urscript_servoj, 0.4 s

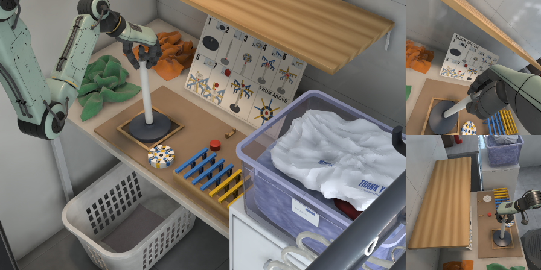R joints -43 3 118 -26 -94 40, 474 266 285, -1 1 -100, 100 -8 -1, 15, tips 18 38 148, 31 73 150, 7 70 149, -14 51 68. Torso joints 841. Camera 22 -1264 1437, 28 68 -68, 91 -41 -3
servoj([-0.7539, 0.0589, 2.0538, -0.4552, -1.6411, 0.6967])
rq_move(222)
set_thumb([0.018, 0.038, 0.148])
set_index([0.031, 0.073, 0.150])
set_middle([0.007, 0.070, 0.149])
set_ring([-0.014, 0.051, 0.068])
set_torso([0.841])

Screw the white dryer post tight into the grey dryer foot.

servoj([-0.8482, 0.2048, 1.8687, -0.6939, -1.9380, 1.2065])
rq_move(253)
set_thumb([0.020, 0.043, 0.147])
set_index([0.030, 0.070, 0.149])
set_middle([0.007, 0.068, 0.148])
set_ring([-0.014, 0.051, 0.067])
